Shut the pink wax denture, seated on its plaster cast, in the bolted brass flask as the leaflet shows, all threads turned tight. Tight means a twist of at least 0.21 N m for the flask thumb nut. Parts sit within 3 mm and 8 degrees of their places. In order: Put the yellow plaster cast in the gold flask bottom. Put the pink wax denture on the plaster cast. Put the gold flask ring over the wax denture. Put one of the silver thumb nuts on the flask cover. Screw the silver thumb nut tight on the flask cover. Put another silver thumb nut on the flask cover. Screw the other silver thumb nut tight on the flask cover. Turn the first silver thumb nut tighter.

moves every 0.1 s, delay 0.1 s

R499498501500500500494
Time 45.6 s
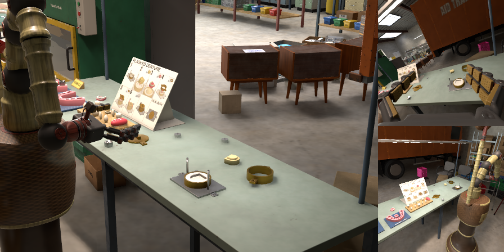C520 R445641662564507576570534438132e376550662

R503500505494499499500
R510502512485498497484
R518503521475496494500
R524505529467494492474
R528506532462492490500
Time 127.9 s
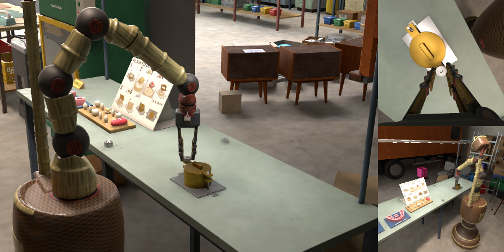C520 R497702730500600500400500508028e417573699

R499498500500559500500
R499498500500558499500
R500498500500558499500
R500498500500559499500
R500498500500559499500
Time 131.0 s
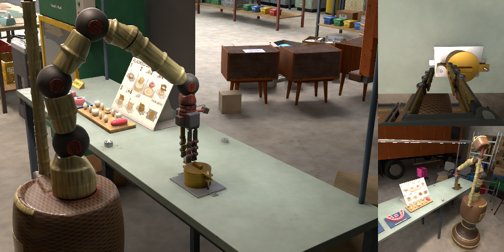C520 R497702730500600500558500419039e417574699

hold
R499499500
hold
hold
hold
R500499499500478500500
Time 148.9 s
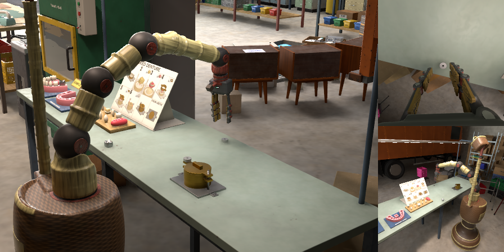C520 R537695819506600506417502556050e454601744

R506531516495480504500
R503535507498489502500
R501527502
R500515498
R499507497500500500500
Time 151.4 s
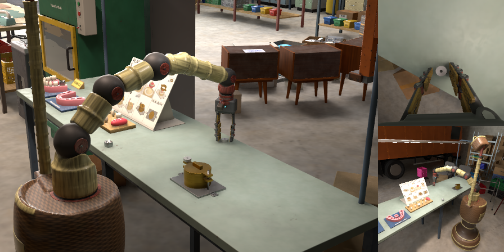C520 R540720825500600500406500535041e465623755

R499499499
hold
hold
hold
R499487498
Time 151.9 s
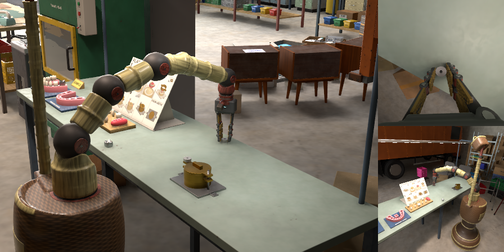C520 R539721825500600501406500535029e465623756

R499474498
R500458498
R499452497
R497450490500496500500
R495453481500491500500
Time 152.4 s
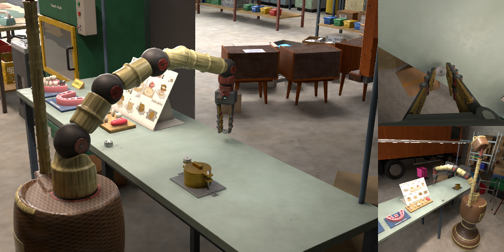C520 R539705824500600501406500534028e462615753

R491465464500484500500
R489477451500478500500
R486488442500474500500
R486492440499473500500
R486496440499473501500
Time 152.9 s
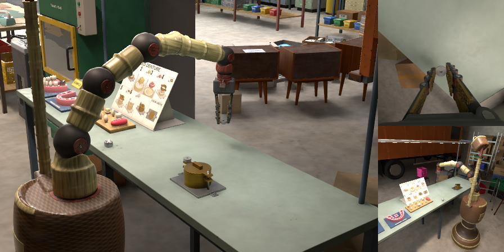C520 R535693803501600502400501501028e453596737

R486496441499474501500
R486496441499474501500
R486494440499474500500
R486494440499474500500
R486495440500475500500
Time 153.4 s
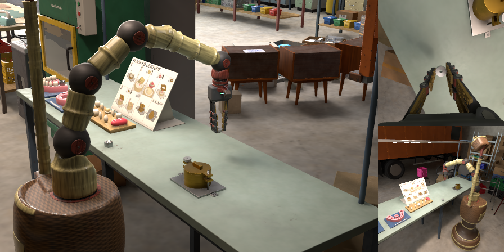C520 R528691774500600501410501457028e443585720

R486496440499476500500
R486496440499476500500
R486495440499476501500
R486495440499477501500
R486495440499477500500
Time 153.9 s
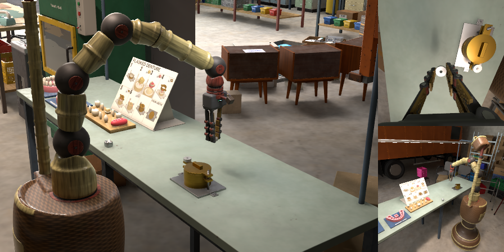C520 R522690744500600501435501424028e433577706

R486495440499478500500
R486495440499479500500
R486496441499479501500
R487500443499480500500
R488505448499482500500
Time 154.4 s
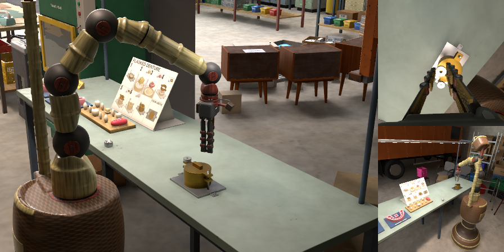C520 R515689715500600501468501405028e423573695

R492513464499488500500
R496518481499494500500
R499514494
R499506499
Re500508500
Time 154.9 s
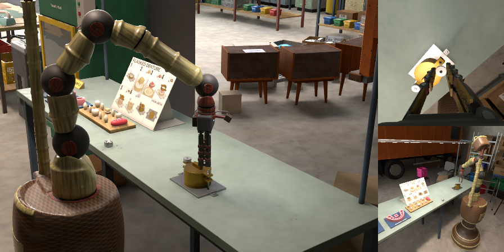C520 R513696702500600501482500402028e423574693

R498498500500500500500
hold
hold
hold
hold
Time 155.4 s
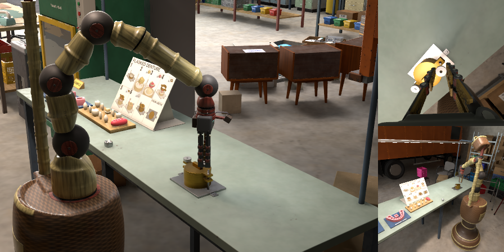C520 R513696702500600500482500402028e423575693

R500498501
hold
hold
hold
hold
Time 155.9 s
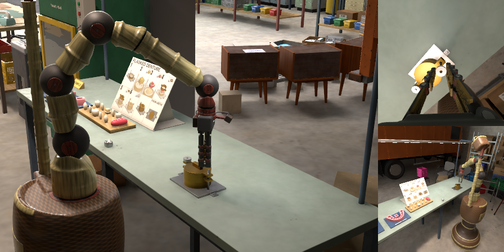C520 R513696702500600500482500402028e423575693

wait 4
R504503499
R508507498
R508508497
R505506498
R500505499
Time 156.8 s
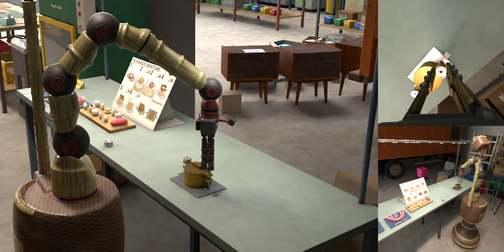C520 R516699702500600500482500402028e427577693

R498505500
R498507500
R499508500
hold
R499501500
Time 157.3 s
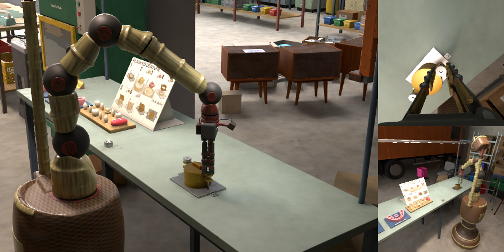C520 R516702702500600500482500402029e428577694

hold
hold
R499501499500522500500
R499501499500545500500
R499501499500558500500
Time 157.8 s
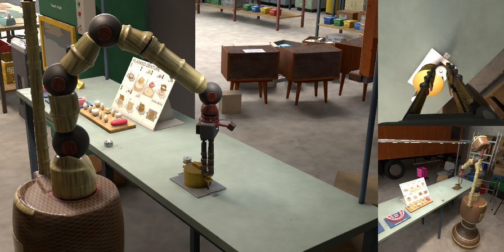C520 R516702702500600500456500410028e429577694

R499501499499559500500
R499501500499560500500
R499501500500560500500
R499501500500560500500
R499501500500560500500
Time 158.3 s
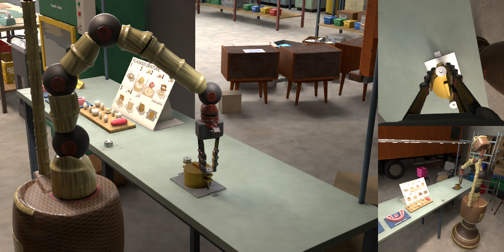C520 R516702702500600500400500490028e428577694

R499501500500560500500
R499501500500560500500
R499501500500560500500
R499501500500560500500
R500501500500560500500
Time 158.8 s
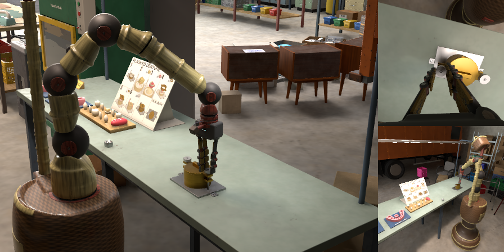C520 R515702702500600500432500573028e428577694

R500501500500560500500
R500501500500559500500
R500501500500559500500
R500501500500560500500
R500501500499560500500
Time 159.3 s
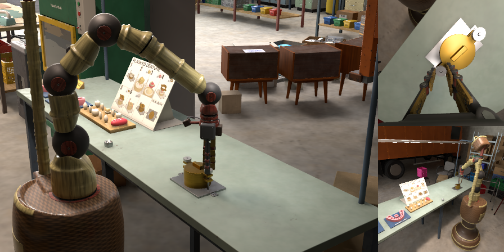C520 R515702702500600501536499593028e428577694

R500501500499560500500
R500501499500560500500
R500501499500560500500
R500501499500560500500
R500501499499560500500
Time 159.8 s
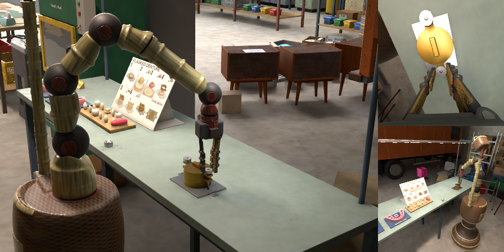C520 R516702702500600501598500518028e429577694

R500501499499560500500
R500501499499559500500
R500501499500559500500
R499501499500560500500
R499501499499557500510
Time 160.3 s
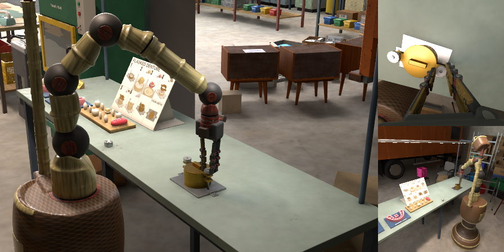C520 R516702702500600501574500433028e429577694

R499501499499540500500
R499501499500521500500
R499501499500508500500
hold
hold
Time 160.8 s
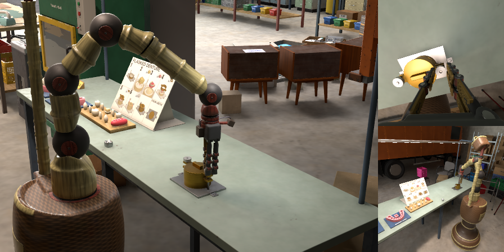C520 R516703702500600500534500406038e429577694

hold
hold
hold
hold
R499498500500477500500
R499498500501455500500
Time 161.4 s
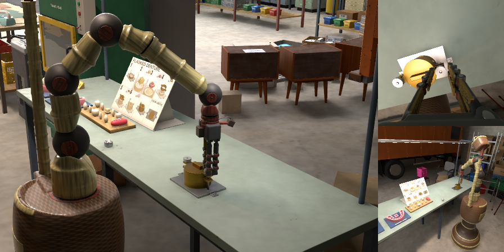C520 R516703702500600500535500406039e429577694

R499498500501442500500
R499499500501441500500
R498498500500441500500
R498498500500441500500
R498498500500441499500
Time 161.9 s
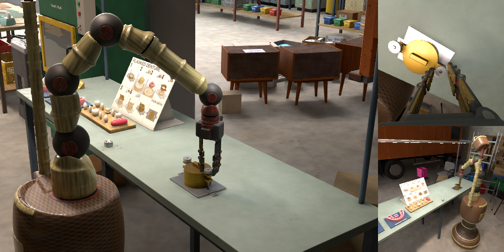C520 R516703702500600500597500478039e429577694

R499498500501441500500
R499498500501441500500
R499498499501441500500
R499499499500441500500
R499498499500441500500
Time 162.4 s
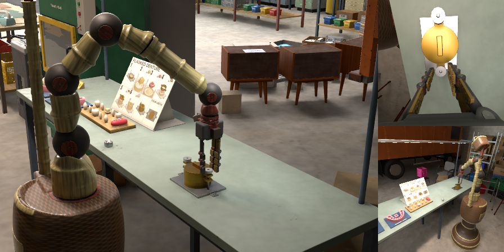C520 R516703702500600501570500571039e429577694

R499498500500441500500
R499498500501441500500
R499498499501441500500
R499498499500441500500
R499498499500441499500
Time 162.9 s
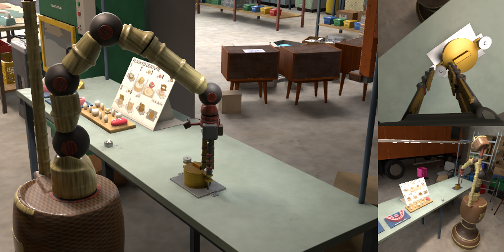C520 R516703702500600501476499597039e429576694

R499498500500441500500
R499498499501441500500
R499498500501441500500
R499499499501441500500
R500498500500441499500
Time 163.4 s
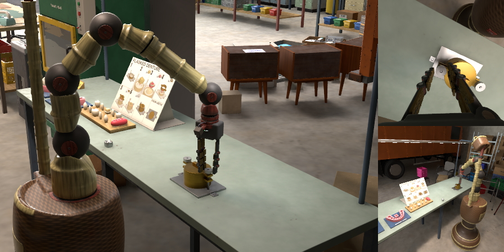C520 R516702702500600501408499540039e429576694

R500498500500441499500
R499498500500441500500
R499498500500442500500
R499498500501442500500
R499498500501441500500
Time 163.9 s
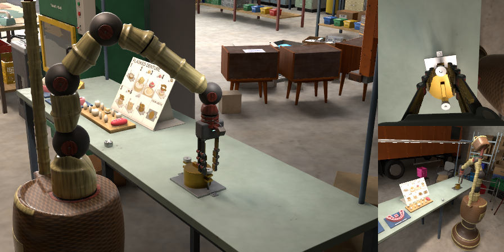C520 R516702702500600500418500443039e429576694

R499499500500444500480
R499499500500461500500
R499498500500480500500
R499498500500496500500
R499498500500507500500
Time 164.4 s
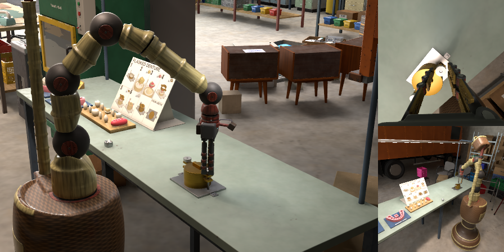C520 R516702702500600500480500402039e429576694

R499499500500527500500
R499499499500545499500
R499499499500556499500
R499499499500558500500
R499499499500559501500
